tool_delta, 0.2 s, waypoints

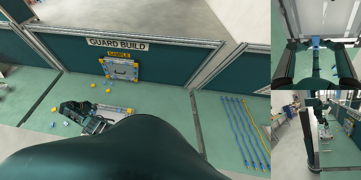R -382 770 253, 2 100 0, -66 1 -75, 21, tips 0 -19 151, 17 10 151, -15 9 151. Base. Camera 842, 0 85 53, 100 0 0

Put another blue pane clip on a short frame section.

R500500502500500500485t500510496i490489493m508494496 B500500500
